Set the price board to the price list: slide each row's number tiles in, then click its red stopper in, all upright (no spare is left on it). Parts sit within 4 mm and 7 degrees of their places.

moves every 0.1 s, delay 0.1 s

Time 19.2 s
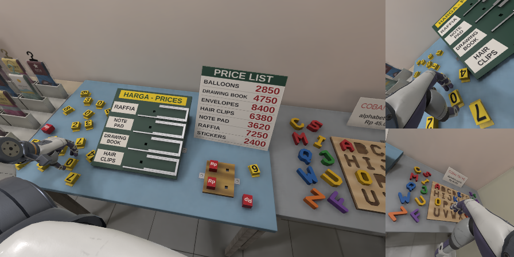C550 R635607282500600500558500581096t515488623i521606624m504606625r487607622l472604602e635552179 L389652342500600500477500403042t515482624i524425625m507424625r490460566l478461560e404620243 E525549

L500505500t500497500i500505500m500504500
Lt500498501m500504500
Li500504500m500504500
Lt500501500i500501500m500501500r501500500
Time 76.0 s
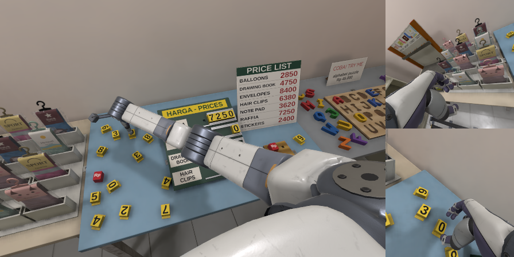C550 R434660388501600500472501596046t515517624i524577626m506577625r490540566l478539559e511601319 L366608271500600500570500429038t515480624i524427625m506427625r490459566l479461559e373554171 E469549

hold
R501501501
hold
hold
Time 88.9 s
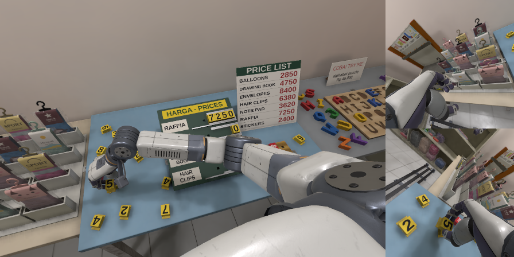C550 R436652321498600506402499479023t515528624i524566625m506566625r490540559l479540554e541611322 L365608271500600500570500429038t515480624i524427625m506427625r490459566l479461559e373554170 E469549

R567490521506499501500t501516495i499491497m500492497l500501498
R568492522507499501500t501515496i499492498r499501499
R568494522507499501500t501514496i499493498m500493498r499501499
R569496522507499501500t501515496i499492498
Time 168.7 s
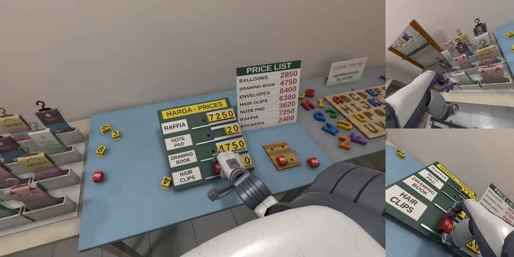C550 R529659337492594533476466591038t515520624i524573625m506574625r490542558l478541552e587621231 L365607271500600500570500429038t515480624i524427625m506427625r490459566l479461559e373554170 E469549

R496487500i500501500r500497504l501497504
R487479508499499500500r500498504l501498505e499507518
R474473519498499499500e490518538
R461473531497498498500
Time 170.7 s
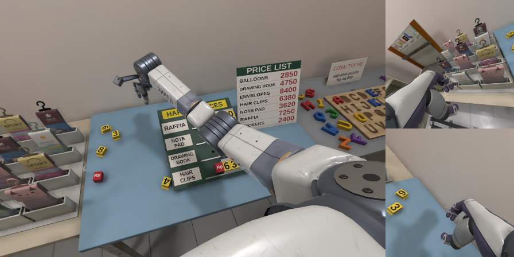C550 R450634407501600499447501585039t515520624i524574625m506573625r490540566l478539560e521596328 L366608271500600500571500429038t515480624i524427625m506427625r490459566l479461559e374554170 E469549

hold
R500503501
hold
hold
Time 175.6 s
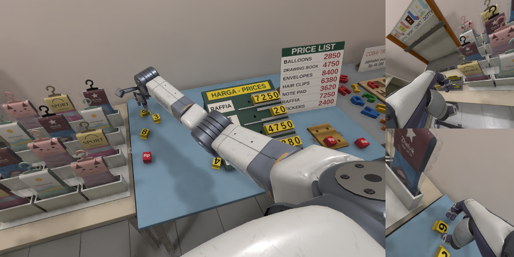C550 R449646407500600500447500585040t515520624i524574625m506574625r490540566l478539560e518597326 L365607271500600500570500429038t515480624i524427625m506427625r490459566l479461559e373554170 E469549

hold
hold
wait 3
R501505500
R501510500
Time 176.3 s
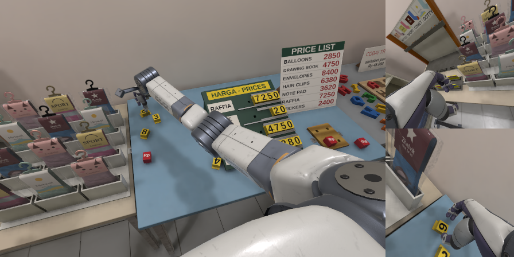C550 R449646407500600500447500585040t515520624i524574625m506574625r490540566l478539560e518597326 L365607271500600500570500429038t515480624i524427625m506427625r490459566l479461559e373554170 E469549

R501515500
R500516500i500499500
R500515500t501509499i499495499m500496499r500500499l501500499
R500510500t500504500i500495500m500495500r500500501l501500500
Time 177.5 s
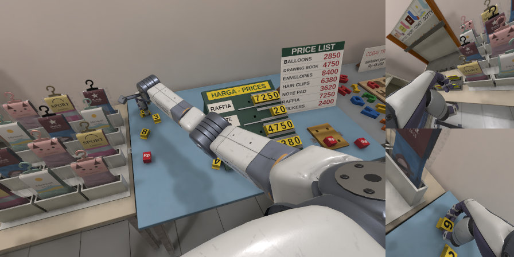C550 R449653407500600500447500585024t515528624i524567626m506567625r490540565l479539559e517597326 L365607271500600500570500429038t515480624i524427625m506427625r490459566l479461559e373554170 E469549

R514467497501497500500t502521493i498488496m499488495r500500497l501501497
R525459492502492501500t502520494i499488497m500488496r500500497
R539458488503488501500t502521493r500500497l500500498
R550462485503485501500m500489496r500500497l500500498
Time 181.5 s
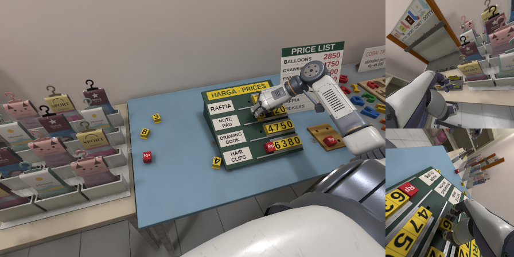C550 R574634383491594533404501473024t515528624i523566625m506566625r490543556l478542551e611596299 L366607271500600500570500429038t515480624i524427625m506427625r490459566l479461559e373554171 E469549

Rt499500500i501500500m500499500
Rt500498500i500502500m500502500
Rt500497500i500503500m500503500
Rm500503500
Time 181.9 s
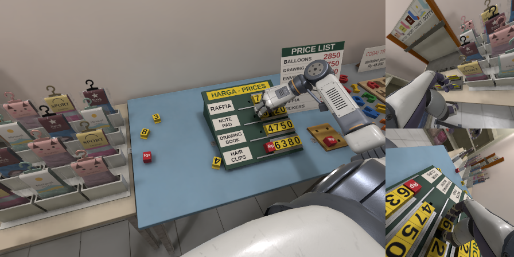C550 R577634384491594533404501473027t515525624i524568625m507567625r490543556l478542551e611595299 L365607271500600500570500429038t515480624i524427625m506427625r490459566l479461559e373554171 E469549

Ri500502500
R499495498t500492500i500507500m500508500r500500503l500499501
R496486495i500507500r500499504l501498505
R485478495499502501500r500498507l500499504
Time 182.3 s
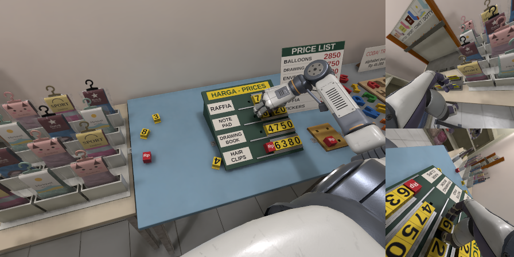C550 R576632383491594533404501473041t515519624i524575625m507575625r490542558l478540553e612595298 L365607271500600500570500429038t515480624i524427625m506427625r490459566l479461559e373554170 E469549

R467475497497507502500l500499503
R450477500496513503500r499501503l500500502
R439484503494517504500r500500502
R434491506493521505500r500500502l500500502
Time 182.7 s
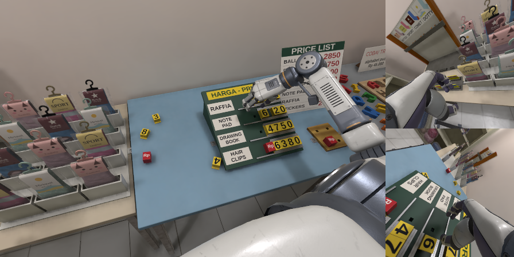C550 R561624383493595530401497485045t515517624i524577625m507577625r490541563l478540556e611595300 L365607271500600500570500429038t515480624i524427625m506427625r490459566l479461559e373554170 E469549

R433496509493523506500r500499502
R433499510493525506500l500500502
R433501510493527505500
R434503511493528504500l501500501
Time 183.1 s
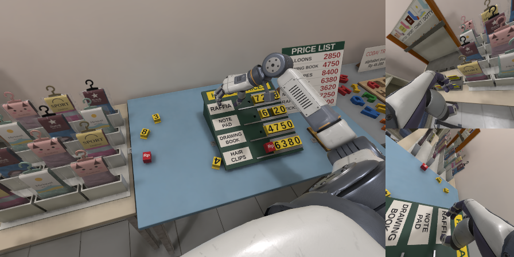C550 R535622386494597522402490518046t515516624i524577625m507577625r490541566l478540558e603599306 L365607271500600500571500429038t515480624i524427625m506427625r490459566l479461559e373554170 E469549

R434504511493528504500
R434506512493528504500e445521519
R434507512493528503500e438520518
R434510511493528502500e433517516
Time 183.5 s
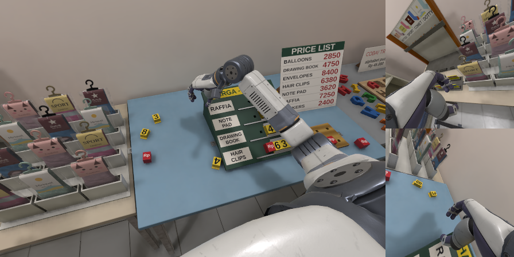C550 R508624390496599513417489555046t515516624i524577625m507577625r490540566l479540559e585607315 L365607271500600500571500429038t515480624i524427625m506427625r490459566l479461559e373554170 E469549

R434512511493528501500
R436516511494526500500
R436520511495524499500
R441527510496520499500
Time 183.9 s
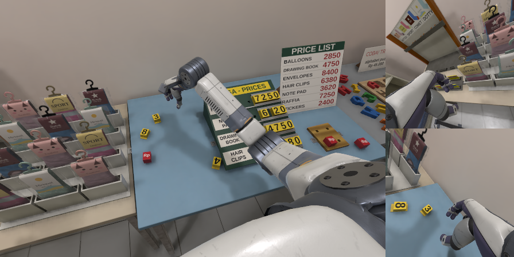C550 R482629395498600505443495582046t515516624i524577625m507577625r490540566l479540559e558611321 L365607271500600500571500429038t515480624i524427625m506427625r490459566l479461559e373554170 E469549

R449535508497517499500
R465537506498512499500
R482531503499506499500
R494521501
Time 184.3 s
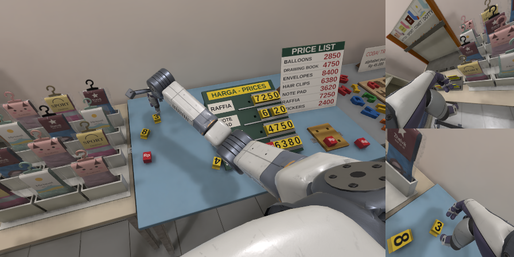C550 R464642398499600500462500592046t515516624i524577625m507577625r490540566l479540559e536610321 L366607271500600500570500429038t515480624i524427625m506427625r490459566l479461559e374554170 E469549

R499511500
hold
hold
hold
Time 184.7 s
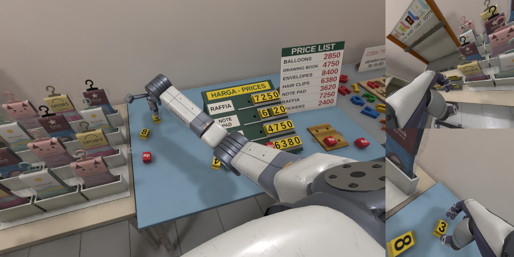C550 R463646398500600500462500593046t515516624i524577625m507577625r490540566l479540559e533611320 L365607271500600500570500429038t515480624i524427625m506427625r490459566l479461559e373554170 E469549

R500505500
R501510500
R501515500
R500516500t500501500
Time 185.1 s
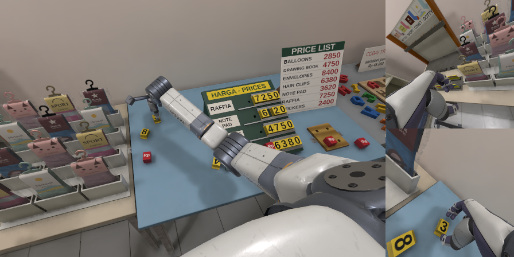C550 R463649398500600500462500593046t515516624i524577625m507577625r490540566l479540559e533611320 L365607271500600500570500429038t515480624i524427625m506427625r490459566l479461559e373554170 E469549

R500514500t501510499i499495500m499495499r500500499
R500509500t500505500i500495500m500495500r500500501
R500504500t500504500i500495500m500495500
Rt499502500i500495500m500496500r500500501
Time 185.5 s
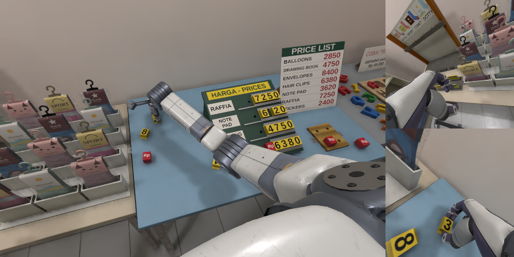C550 R463653398500600500462500593035t515522624i524572625m506572625r490540566l479540559e533612319 L365607271500600500570500429038t515480624i524427625m506427625r490459566l479461559e373554170 E469549

Rt500503500m500496500
Rt500501500i500499500m500499500
Rt501515497i499494498m500494498r500500498l500500499
Rt503528491i499488496m499488495r500500497l500500497
Rt503532488i498485495m499485494
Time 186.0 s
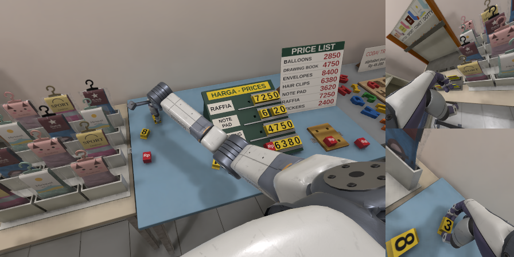C550 R463653398500600500462500593031t515523624i524569625m506570625r490540566l479540559e533612319 L365607271500600500570500429038t515480624i524427625m506427625r490459566l479461559e373554170 E469549

R500499500t503528490i498486496m499486495r500500497
R501491500i498484496m500485495r500500497l501501498
R503481500t502526491i499485496m500486495l501501498
R511468498501500500500t502523493i499486497m500487496r500500497l501501498
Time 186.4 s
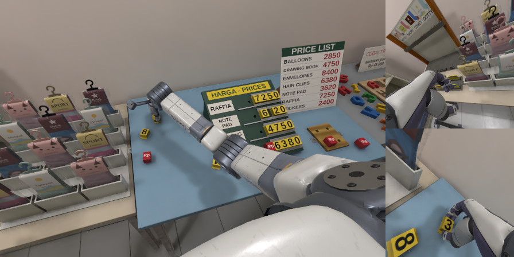C550 R463652398500600500462500593029t515526624i523569625m506569625r490540562l479540556e533612319 L365607271500600500570500429038t515480624i524427625m506427625r490459566l479461559e373554170 E469549

R522459494502500500500t501520494i499489497m499489496l500500498
R535457490503501501500t501518495i499490498m499491497r500501497l500500498
R546461487504502501500t501515496i499491498m500492497l500500498
R555468485504502502500t501513497i499492498m500493498r500501498l500501498
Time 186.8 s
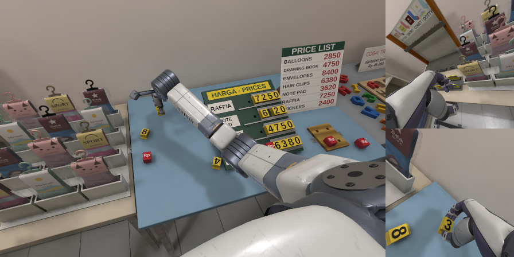C550 R471637396499600503463497593029t515525624i523569625m506569625r490540559l479541553e541613320 L366607271500600500570500429038t515480624i524427625m506427625r490459566l479461559e373554170 E469549

R558474485505502502500r500501498
R560480484505502502500e556505485
R561483484506502501500t501516496m500492498r499501499
R562487484506503502500i499492498r499501499
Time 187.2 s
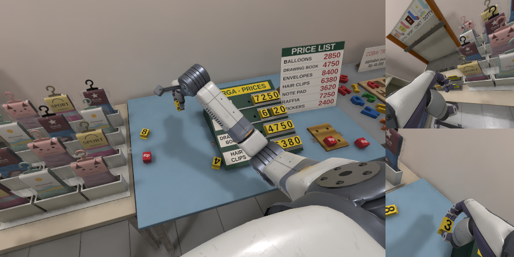C550 R494626390497599511466489593030t515524624i523569625m506569625r490542557l478542551e562617314 L365607271500600500570500429038t515480624i524427625m506427625r490459566l479461559e373554170 E469549

R562490483506503502500t501517495m500492497
R563492484506503502500t501517496
R563493485506502502500
R562495486506502502500
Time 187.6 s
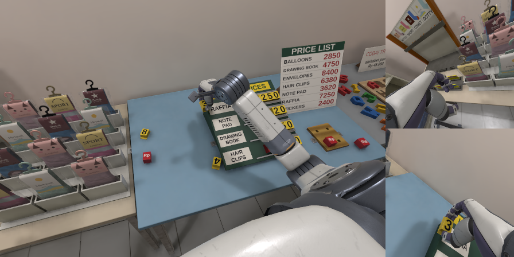C550 R519621383494598520470479593030t515525624i523569625m506569625r490542556l478542551e585616302 L365607271500600500570500429038t515480624i524427625m506427625r490459566l479461559e373554170 E469549

R564498487506502502500t501518495i500491498m499491497
R563503490505502502500
R562508493504502501500
R555517498504502501500i499491498
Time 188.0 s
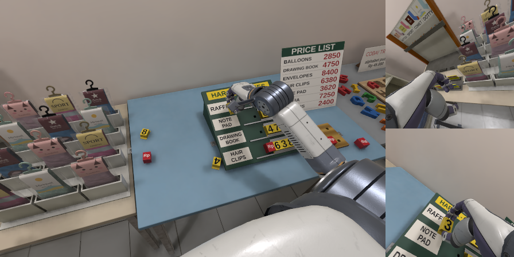C550 R548621378492595529474470592030t515524624i524569625m506569625r490542556l478542551e606612278 L365607271500600500570500429038t515480624i524427625m506427625r490459566l479461559e373554170 E469549

R548524504503502501500
R531524507
R517519507
R505511504
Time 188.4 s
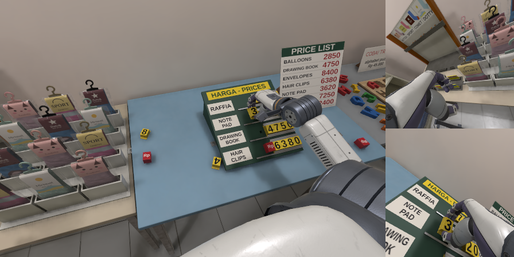C550 R564628379491594533476466591030t515524624i524569625m506569625r490542556l478542551e609611269 L365607271500600500570500429038t515480624i524427625m506427625r490459566l479461559e373554171 E469549

R501504502
hold
Rt501517496i499492498m500492498
hold
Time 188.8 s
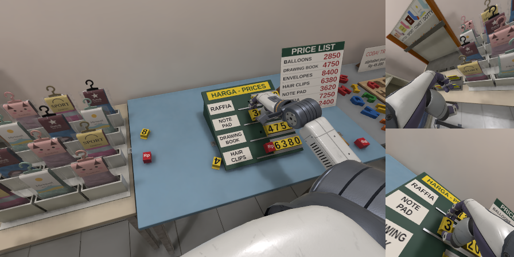C550 R566631380491594533476466591030t515524624i524569625m506569625r490542556l478542551e609611269 L365607271500600500570500429038t515480624i524427625m506427625r490459566l479461559e373554170 E469549

R501502500
R502506502501501500500m500492497
R504508503t502516496
R503508503500501501500t502515496
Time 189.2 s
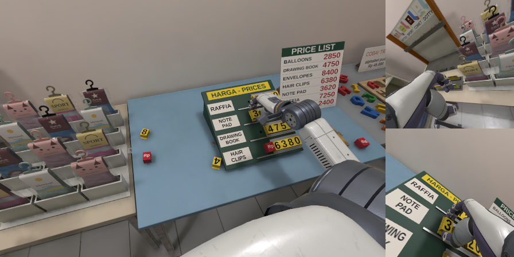C550 R566632381492594533477466591030t515524624i524569625m506569625r490542556l478542551e609611269 L365607271500600500570500429038t515480624i524427625m506427625r490459566l479461559e373554170 E469549

R504507501i499493498
R505504500
R506501500t501517496i499492499
R508501501t501519495i499491498m499491497
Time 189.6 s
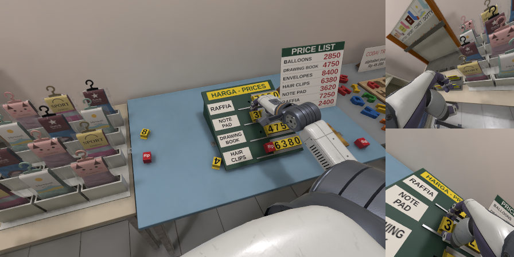C550 R568634381491594533477466591030t516524624i524569625m507569625r490542556l478542551e609612268 L365607271500600500570500429038t515480624i524427625m506427625r490459566l479461559e373554170 E469549

R510501502t501520495i499489498
R513500503t501518495i499490497
R514500504
R514500504t501516496i499491498m500491497
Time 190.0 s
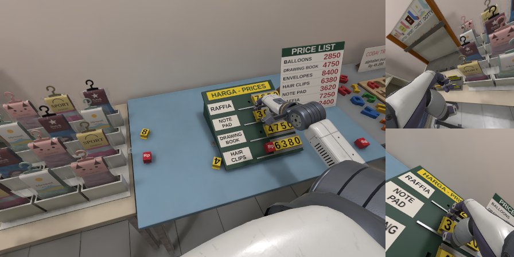C550 R573634382491594533477466591029t515525624i524569625m506569625r490542556l478542551e611609268 L365608271500600500570500429038t515480624i524427625m506427625r490459566l479461559e373554170 E469549

R511500503t500508498i499495499m500496499
Rt500501500i500500501m499500500
R502500500t500498500i500502500m500502500
Rt500497500i500503500m500503500
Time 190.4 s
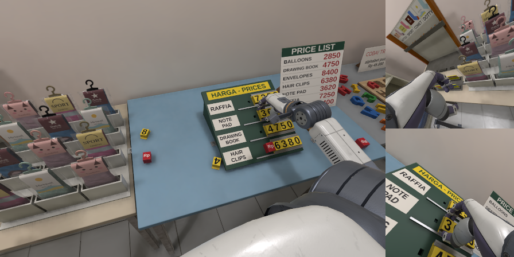C550 R576634383491594533477466591032t515524624i524570626m506570625r490542556l478542551e612608268 L365607271500600500570500429038t515480624i524427625m506427625r490459566l479461559e373554170 E469549

hold
hold
R502496498t500495500i500505500m500504500r500498503l500499503
R506489494m500504500r500498506
R518485489499500499500r500498506l501498506
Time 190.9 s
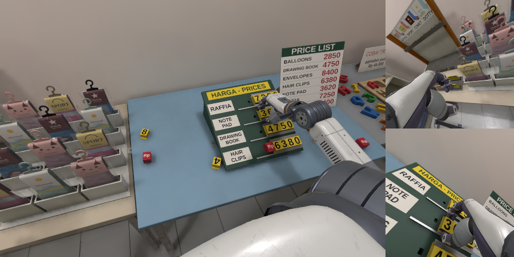C550 R576634383491594533477466591038t515520624i524574626m506574625r490542557l478541552e612607267 L365607271500600500570500429038t515480624i524427625m506427625r490459566l479461559e373554170 E469549

R535486484497500499500r500500503
R550492482494500499500r500500502l500500503e519476481
R559500481491500498500r500500502l500500502e517475483
R562507482489500497500e515477488
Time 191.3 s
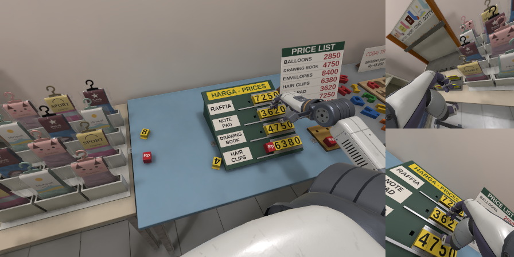C550 R592629376492596528477471593045t515517624i524577626m506577625r490540563l478540557e620598260 L365607271500600500570500429038t515480624i524427625m506427625r490459566l479461559e373554171 E469549

R563511484488500496500r500500502
R563513485488500496500r500500502l501500501
R563513485489500497500
R561515484490501497500
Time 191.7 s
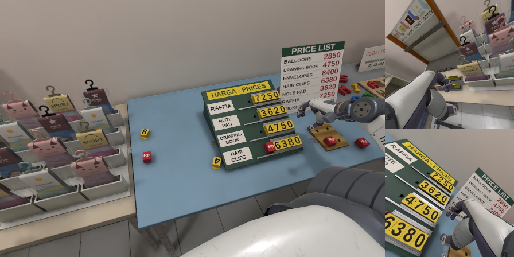C550 R615633369496599513476486596045t515517624i524577626m506577625r490540565l478539559e624592258 L365607271500600500570500429038t515480624i524427625m506427625r490459566l479461559e373554170 E469549

R557517485491501497500
R545517488494500498500
R530515492497500499500
R516510496498500499500
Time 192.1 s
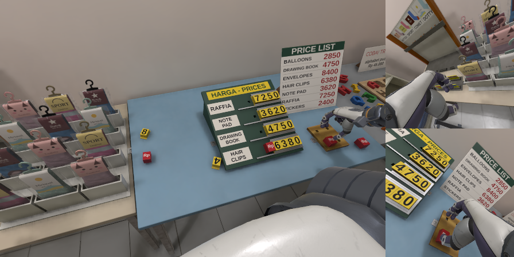C550 R637639362499600501476498597045t515517624i524577626m506577625r490540566l479539559e625589260 L365607271500600500570500429038t515480624i524427625m506427625r490459566l479461559e373554170 E469549

hold
R501501500500500499500
hold
hold
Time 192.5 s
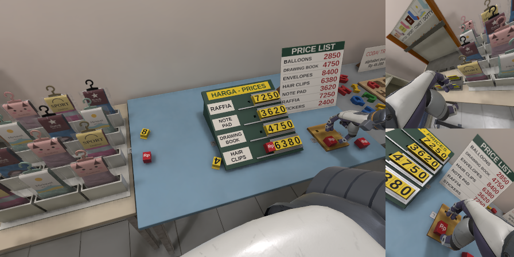C550 R641642361500600500476500597045t515517624i524577626m506577625r490540566l479539559e625589261 L365607271500600500570500429038t515480624i524427625m506427625r490459566l479461559e373554170 E469549

R500505500
R501510499500499499500
R501514499
R501516500500499500500i500499500
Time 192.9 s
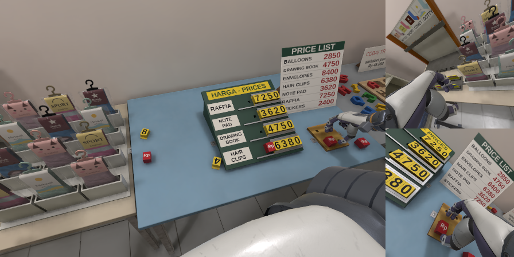C550 R642644361501600500476500597045t515517624i524577626m506577625r490540566l479539559e625590261 L365607271500600500570500429038t515480624i524427625m506427625r490459566l479461559e373554170 E469549

R500514500t500509499i499495499m500495499r500500499l500500499
R500510500t500505500i500495500m500495500r500500501l500499500
Rt500508500i500491500m500492500
Rt501509498i500495499m500495499r500500499l500500499
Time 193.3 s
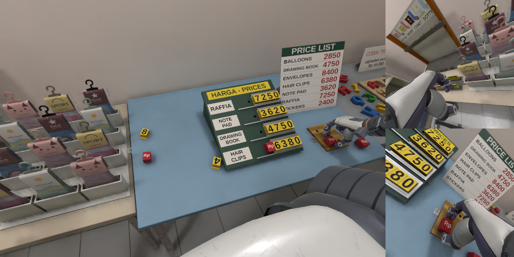C550 R642650360501600500475500597035t515522624i524573625m506572625r490540566l479539559e623592262 L365607271500600500570500429038t515480624i524427625m506427625r490459566l479461559e373554170 E469549

Rt500502500i500496500m500496500r500501500l500501500
Rt500509499i499495499m500495499r500500499
Rt501522494i499488497m500489496r500500497l501500498
Rt503535486i498482494m499484493l501500497
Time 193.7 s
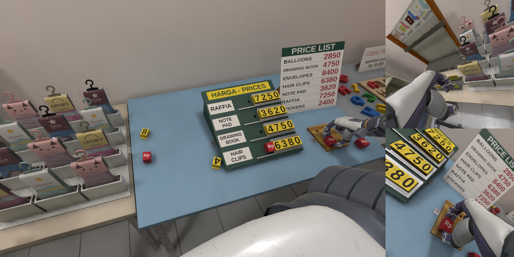C550 R642650361501600500475500597031t515523624i524569625m506569625r490541566l478539559e623592262 L365607271500600500570500429038t515480624i524427625m506427625r490459566l479461559e373554170 E469549

Ri498483495r500500497
R500499500t504535486i498482494m499483493r500500497l501501498
R499491501l501501498
R495482502i498481494r500500497l500500498
